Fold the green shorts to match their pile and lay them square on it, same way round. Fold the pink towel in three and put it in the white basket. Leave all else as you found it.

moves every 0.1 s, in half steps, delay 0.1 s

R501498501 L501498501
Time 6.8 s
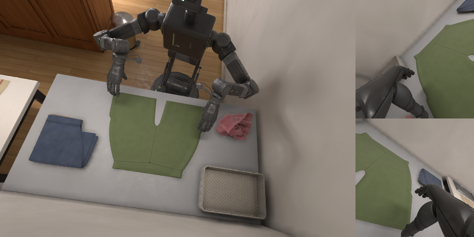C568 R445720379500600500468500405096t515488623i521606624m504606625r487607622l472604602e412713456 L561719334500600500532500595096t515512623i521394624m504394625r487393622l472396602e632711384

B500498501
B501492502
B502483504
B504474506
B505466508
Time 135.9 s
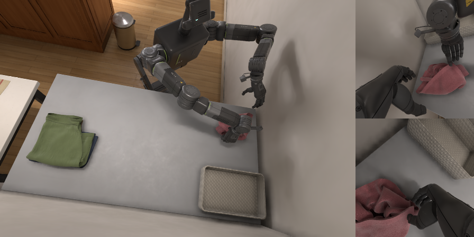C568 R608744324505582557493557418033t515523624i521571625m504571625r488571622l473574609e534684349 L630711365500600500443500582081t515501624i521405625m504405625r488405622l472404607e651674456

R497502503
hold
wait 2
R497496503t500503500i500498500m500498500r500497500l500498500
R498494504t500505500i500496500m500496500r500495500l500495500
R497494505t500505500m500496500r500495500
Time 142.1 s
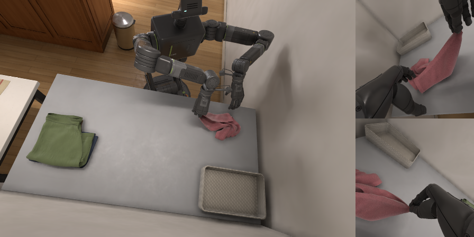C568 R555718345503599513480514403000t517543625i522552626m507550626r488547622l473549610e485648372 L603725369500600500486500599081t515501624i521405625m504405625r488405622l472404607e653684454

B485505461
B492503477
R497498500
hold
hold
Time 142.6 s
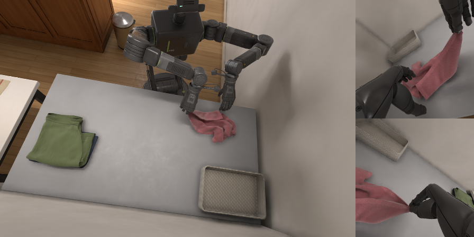C568 R543718347504599513470514406000t517544625i522552626m507550626r488547622l473549610e473649384 L592725366500600500496500600081t515501624i521405625m504405625r488405622l472404607e650684445

hold
hold
hold
hold
hold
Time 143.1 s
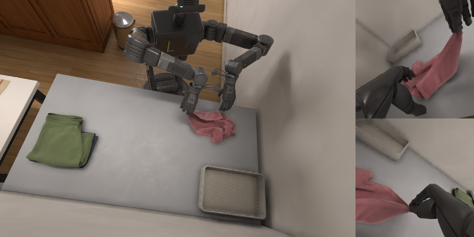C568 R543718347504599513470513406000t517544625i522552626m507550626r488547622l473549610e473648384 L592725366500600500496500600081t515501624i521405625m504405625r488405622l472404607e650684445

R499490501 L503496500500498500500t500498500i500503500m500503500r500502500l500502501
R501482504497498500500 L508494500500494500500t500493500i500508500m500508500r500507500l500507502
R505472506496496501500 L517492498500492500500t500489500i500513500m500512500r500512500l500511502
R505466506496494501500 L523492498500490500500t500489500i500513500m500512500r500512500l500510501
R507462505496494501500 L524492497500488500500t500489500i500505500m500510500r500510500l500506500
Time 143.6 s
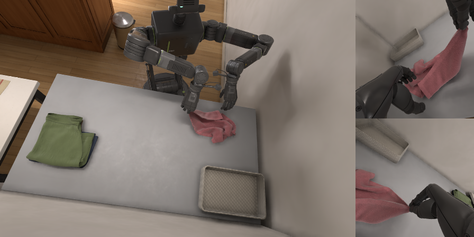C568 R544713348503599511472511405000t517543625i522552626m507550626r488547622l473549610e473647385 L596724366499600500491500600058t515491625i521418625m504417625r488417622l473415609e650684446

R507462505494494500500 L524492497499486499500t500497500i500505500m500505500r500505500l500505500
R507464505494494500500 L524490497499488499500t500497500m500503500r500503500
R505464506496494501500 L526490496500488500500t500501500i500501500m499500500
R507462507496494501500 L526490496500488500500t501493499i500503500m500502500
R507462507496494501500 L524492497501486499500t500498500i500501500m500501500
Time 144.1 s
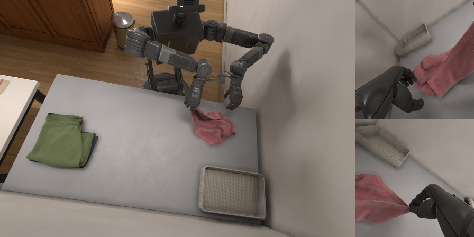C568 R546705348502600508477508403000t517543625i522552626m507550626r488547622l473549610e473644387 L602723365499600500481500598049t515486625i521422625m504423625r488422622l473420609e651684447

R507462505496494501500 L526492499501486499500t500495500i500503500m500502500
R507462505494494500500 L524492497500488500500t500501500i500499500m500499500
R505462506494494500500 L526490496499488499500t500501500m500499500
R507462507496494501500 L524490497499488499500
R505462506496494501500 L524490497500488500500
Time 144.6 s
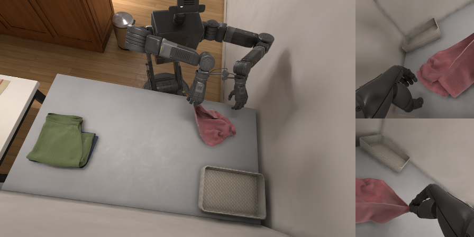C568 R548696349501600503482504402000t516543625i522552626m507550626r488547622l473549610e474641390 L609721364500600500470500595045t515483624i521423625m504423625r488423622l473420609e651684449

R507464505494494500500 L524492497500488500500
R504470504494494500500e506486513 L520492498500490500500
R503478503496496501500 L514494498501492499500
R500486503
hold
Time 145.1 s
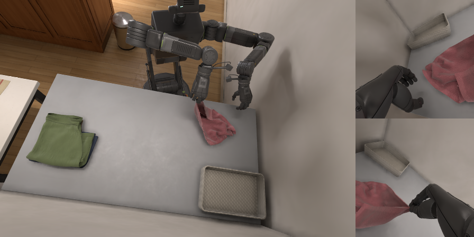C568 R550689350500600500486500401000t516544625i522552626m507550626r488547622l473549610e475638393 L615720363500600501462499592045t515483624i521423625m504423625r488423622l473420609e652683449

hold
hold
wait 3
R496490501497498500500
R493482501493498501500
R489470499487498501500
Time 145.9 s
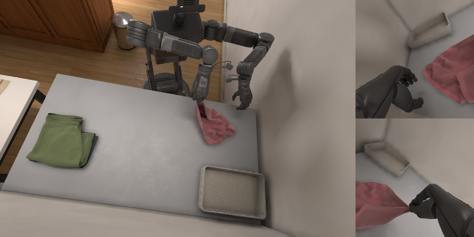C568 R550688350500600499487499401000t516544625i522552626m507550626r488547622l473549610e475638393 L614720363500600501462499592045t515483624i521423625m504423625r488423622l473420609e652683449

R485464498482498500500
R485460498480496502500
R486462496480496502500e488492508
R486462496480496502500e487500501
R486462496480498502500e486498502 Le500494503
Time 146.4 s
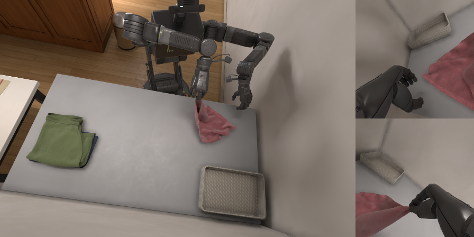C568 R547679348499598482490482402000t517544625i522552626m507550626r488547622l473549610e471634396 L614720363500600501462500592045t515483624i521423625m504423625r488423622l473420609e652683449

R485460498480498502500
R485460498480498502500
R485462498480496502500
R486462496480496502500
R486462496481498503500
